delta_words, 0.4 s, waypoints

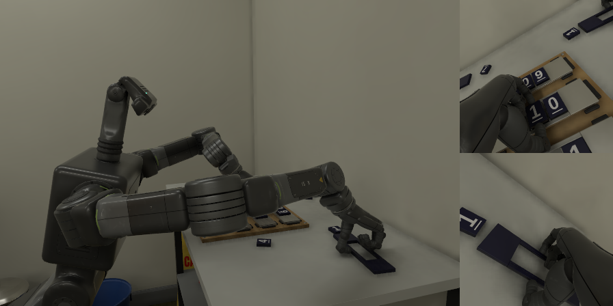R 302 406 794, 0 100 0, 98 0 17, 30, tips 16 16 107, 16 78 108, 7 43 74, -10 40 66, -22 39 59. L 71 385 1027, 5 98 -20, -97 0 -26, 22, tips 17 -21 107, 17 -71 108, 6 -45 62, -10 -42 57, -22 -42 51. Base. Camera 404, -1 19 98, 100 3 0

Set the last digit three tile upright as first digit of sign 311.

R up 9 cw 1 close 16t501511498i502489497m500500495r500500495l502500496 L right 7 up 28 away 29 tipaway 0 open 5t499503500i499495500m500502507r500500504l501502505 B500500500
